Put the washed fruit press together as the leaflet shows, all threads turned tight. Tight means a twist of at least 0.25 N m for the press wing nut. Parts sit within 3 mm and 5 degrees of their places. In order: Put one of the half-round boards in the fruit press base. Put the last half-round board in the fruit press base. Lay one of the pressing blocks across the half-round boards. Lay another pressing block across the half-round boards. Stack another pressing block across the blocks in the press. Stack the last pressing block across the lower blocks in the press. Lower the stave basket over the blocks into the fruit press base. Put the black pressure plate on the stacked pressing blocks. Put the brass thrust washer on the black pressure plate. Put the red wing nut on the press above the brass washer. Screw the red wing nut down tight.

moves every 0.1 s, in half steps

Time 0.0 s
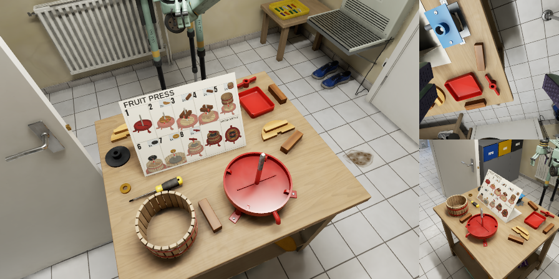C553 R471627496509599491497509600120e525609554

R500500500500500500460
R493506492501498502460
R482518479501496504460
R465534459501494508460
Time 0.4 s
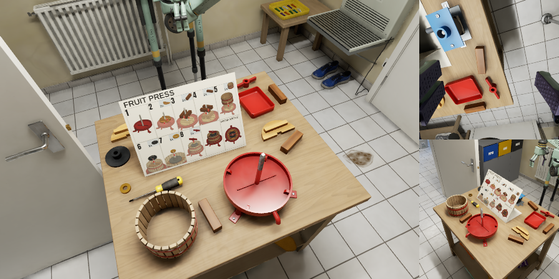C553 R469630493507599492494508600102e525609552

R448552439500492513460e494514439
R437562426501488515461e493528418
R433568419501488516500e490534413
R430570418499488517500e487550405
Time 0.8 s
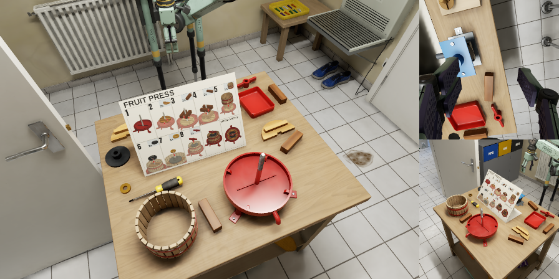C553 R455643476497600494485506599065e523613536

R428570419499486517500
R429570420500486519500
R428570419498488520500
R428570419496488518500e478566421
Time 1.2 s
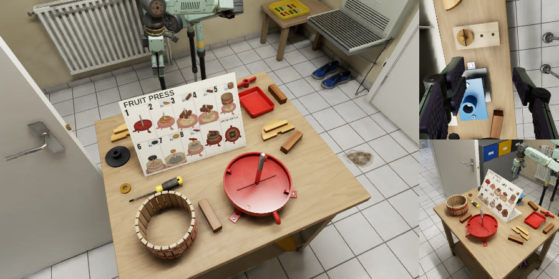C553 R440658459485599493475503597058e518623518

R429570420496486518500
R429572420498486518500
R430572422496488518500
R435566427495490516500e471544457
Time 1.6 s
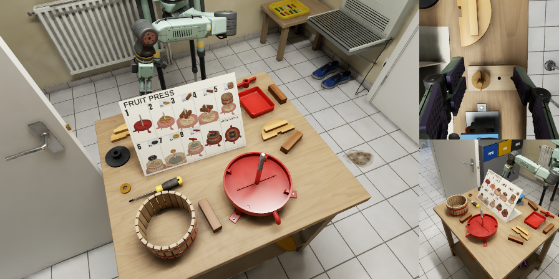C553 R425674442474596490466501594058e511636503

R442560435496490514500e468538460
R460546450497492509500e473530469
R476534466e486522484
R489520480
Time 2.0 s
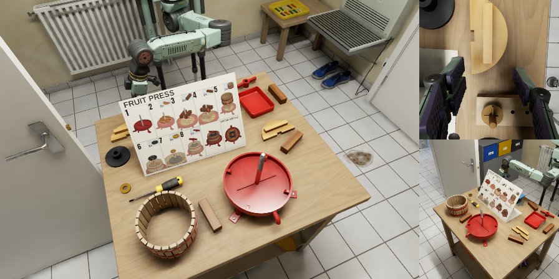C553 R417683433469594488462500593058e505642496

hold
R499502498
R500500500
R500500500500500500482
R493516498
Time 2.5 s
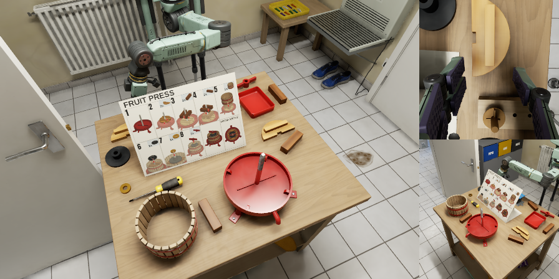C553 R417684432469594487462500593058e505643496

R484542495500500500474
R476564491e492528488
R473576490499500503500e489530487
R476568491e490528489
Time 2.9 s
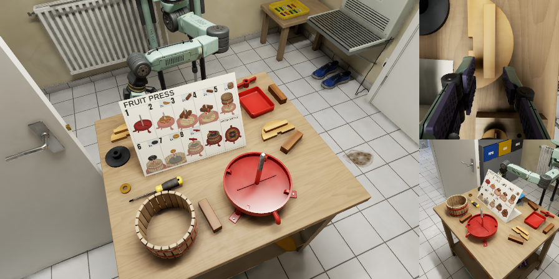C553 R412696430468594487462500593032e503648493

R483548493500500500478e490524491
R492522496
hold
R500498500
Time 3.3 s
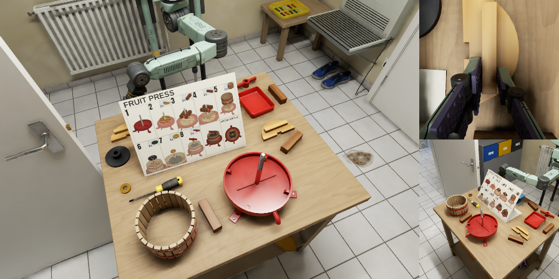C553 R410702429468594487462500593018e501652492

hold
hold
hold
hold
R500486500
